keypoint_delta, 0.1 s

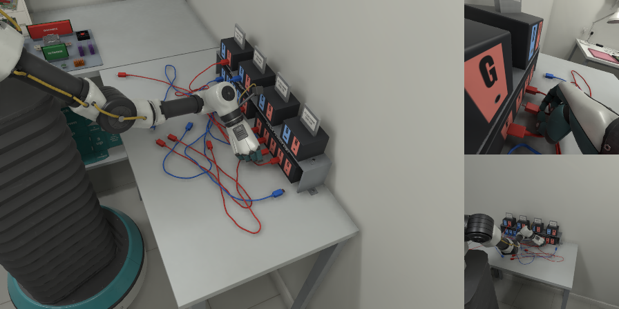R 126 814 717, 39 92 8, 30 -4 -95, 0, tips 17 37 106, 19 52 108, 6 45 63, -10 43 56, -22 42 51. Base. Camera 825, 4 75 66, 100 -6 0

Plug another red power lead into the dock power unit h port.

R503500501500501504502500495t502505498i501495497m500500500r500499500l500500500 B500500500
